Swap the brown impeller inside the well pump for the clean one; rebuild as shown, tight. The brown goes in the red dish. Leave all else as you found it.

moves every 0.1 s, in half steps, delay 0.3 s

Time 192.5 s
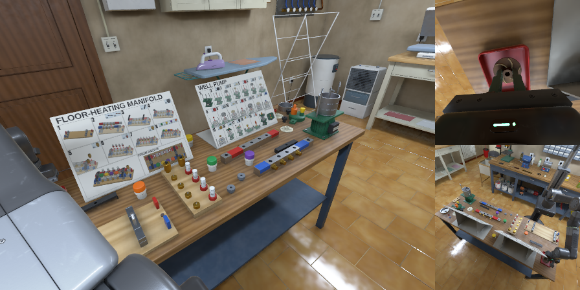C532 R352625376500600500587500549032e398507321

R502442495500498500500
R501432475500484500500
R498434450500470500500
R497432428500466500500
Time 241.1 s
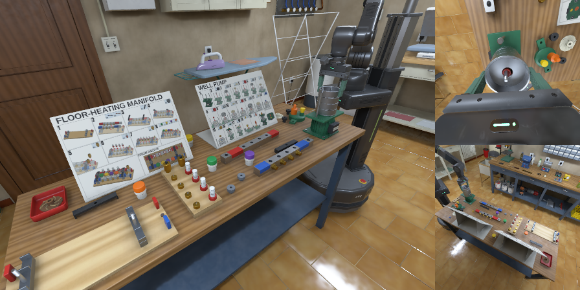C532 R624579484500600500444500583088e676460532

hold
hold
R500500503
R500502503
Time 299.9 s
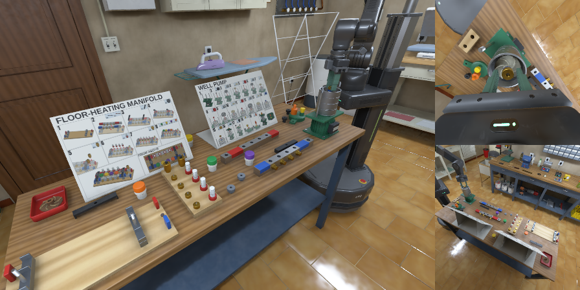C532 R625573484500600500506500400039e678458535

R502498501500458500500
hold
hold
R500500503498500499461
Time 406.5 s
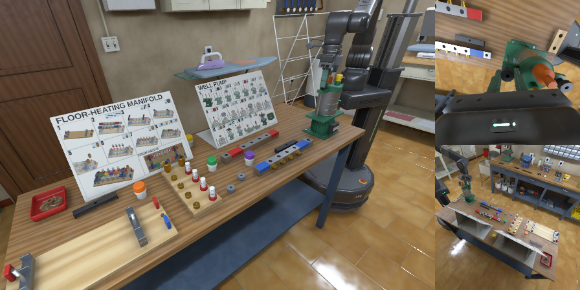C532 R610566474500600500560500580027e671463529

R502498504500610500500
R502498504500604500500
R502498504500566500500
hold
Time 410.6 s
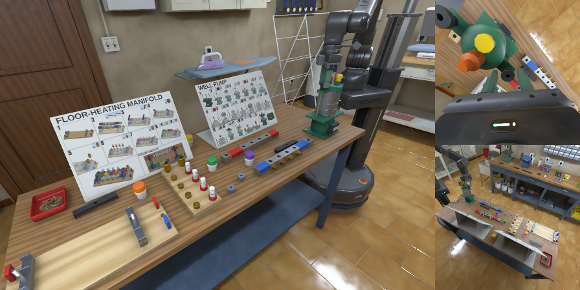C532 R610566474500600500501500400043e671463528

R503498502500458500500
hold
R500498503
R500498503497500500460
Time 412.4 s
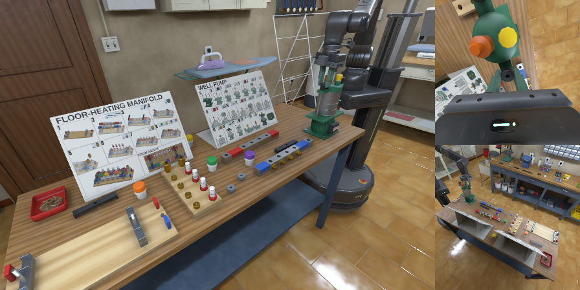C532 R610566474500600500527500404029e671463528

R499498504500612500500
R499498504500612500500
R501498506500610500500
R501498506500610500500
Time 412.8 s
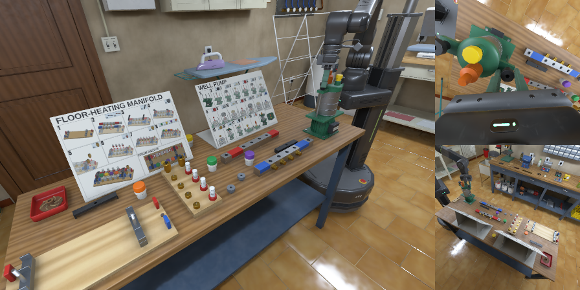C532 R610566474500600500447500415029e671463528

R501498506500612500500
R501498506500612500500
R501498506500610500500
R501498506500610500500
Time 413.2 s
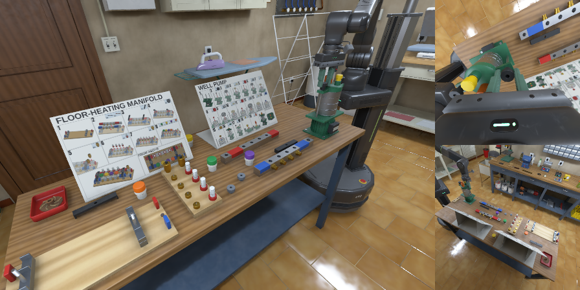C532 R610566474500600500402500482029e671463528

R502498504500610500500
R502498504500610500500
R502498504500612500500
R502498504500612500500
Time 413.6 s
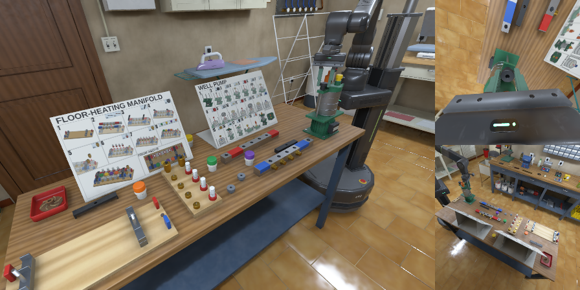C532 R610566474500600500421500561029e671463528

R502498504500610500500
R502498504500610500500
R502498504500612500500
R502498504500612500500
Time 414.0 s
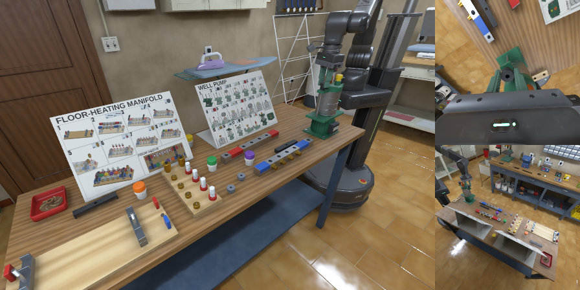C532 R610566474500600500482500598029e671463528

R502498504500610500500
R502498504500610500500
R502498504500610500500
R500498503500610500500
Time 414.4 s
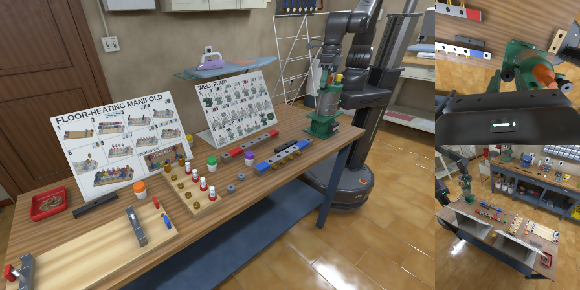C532 R610566474500600500569500572029e671463528

R500498503500612500500
R500498503500586500500
R500498503500542500500
hold
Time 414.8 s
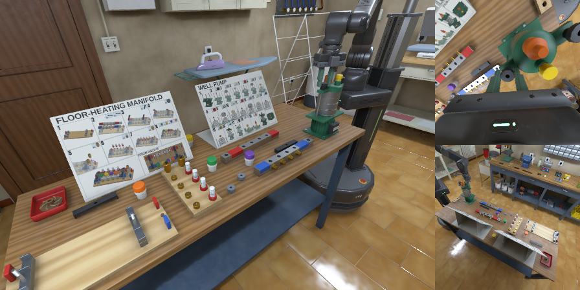C532 R610566474500600500600500498029e671463528

hold
R500498503500498500514
hold
hold
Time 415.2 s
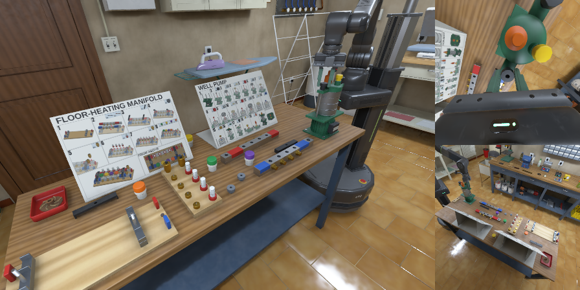C532 R610566474500600500591500459029e671463528

hold
R502498501500492500500
R502498501500454500500
R502498501500412500500
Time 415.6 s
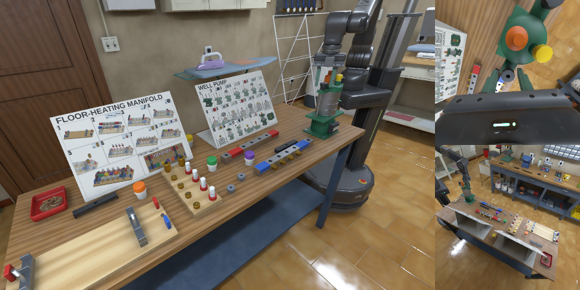C532 R610566474500600500592500460043e671463528

R503498502500394500500
R502498504500390500500
R500498503498388499500
R500498503498390499500
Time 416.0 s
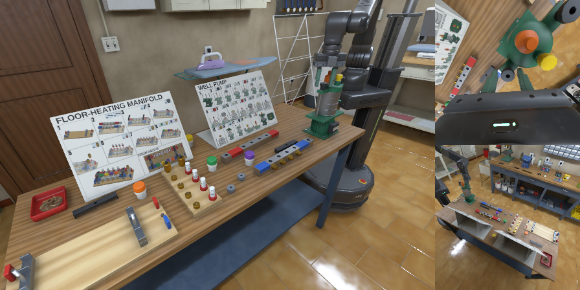C532 R610566474500600500600500493043e671463528

R500498503500390500500
R502498504499390502500
R503500502500390500500
R502498504500388500500
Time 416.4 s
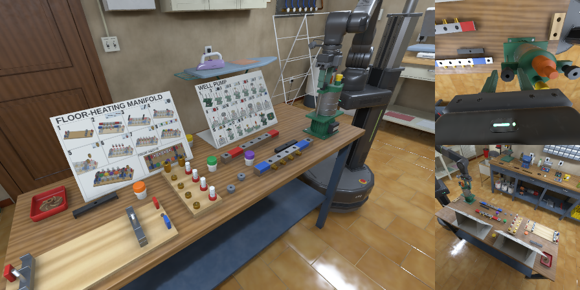C532 R610566474500600500579500561043e671463528

R502498501500388500500
R500498503500390500500
R500498503500390500500
R500498503500390500500
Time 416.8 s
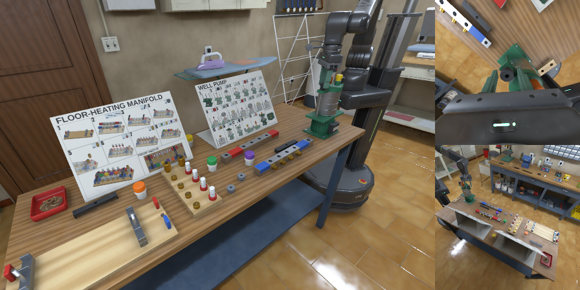C532 R610566474500600500498500600043e671463528

R502498501500390500500
R503498502500390500500
R502498504500388500500
R500498503500388500500
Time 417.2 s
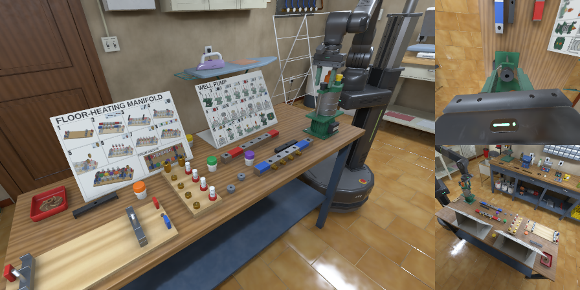C532 R610566474500600500425500566043e671463528

R500498503500390500500
R500498503500390500500
R502498504500390500500
R503498502500390500500
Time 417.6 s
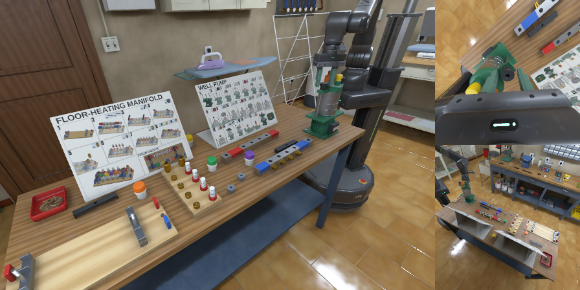C532 R610566474500600500400500498043e671463528

R502498501499390502500
R500498503497388500500
R500498503500388500500
R500498503500390500500
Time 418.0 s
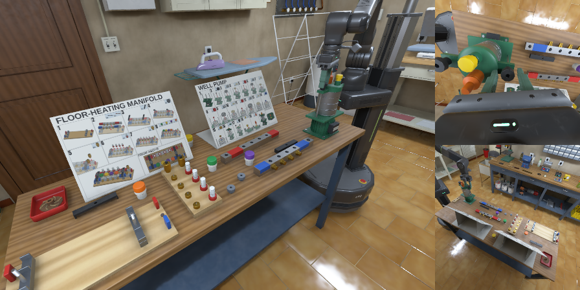C532 R610566474500600501442501419043e671463528

R502500501500390500500
R502498504500398500500
R502498504500436500500
R500498503500476500500
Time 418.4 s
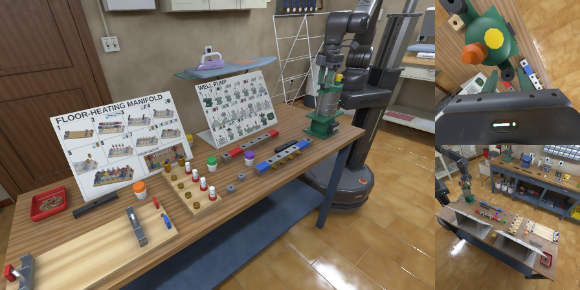C532 R610566474500600500522500402043e671463528

hold
R502498501500500500460
R503498502500502500460
R502498504499502502460
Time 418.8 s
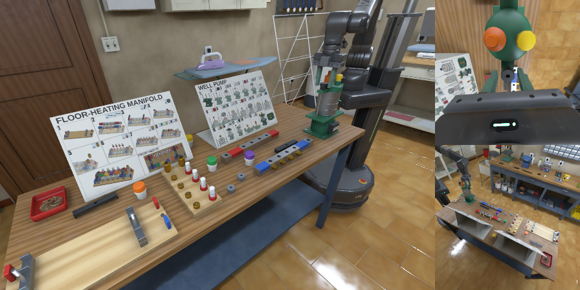C532 R610566474500600500566500425043e671463528

hold
R500498503500500500472
hold
R500498503500506500500
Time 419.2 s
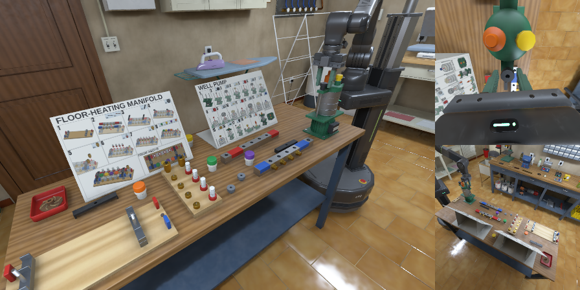C532 R610567474500600500565500424028e671463528

R500498503500542500500
R500498503500582500500
R500498503500600500500
R500498503500604500500
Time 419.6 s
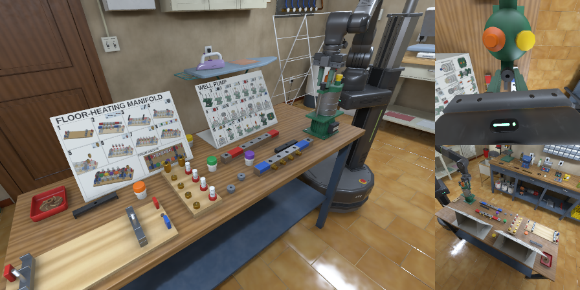C532 R610567474500600500564500423027e671463528

R500498503500604500500
R500498503500602500500
R500498503500602500500
R502498504500604500500
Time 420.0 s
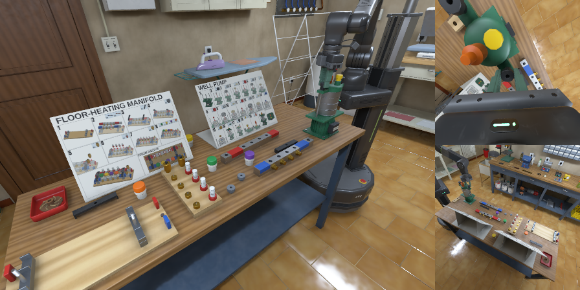C532 R610567474500600500501500400027e671463528

R502498504500604500500
R502498504500604500500
R502498504500604500500
R502498504500602500500
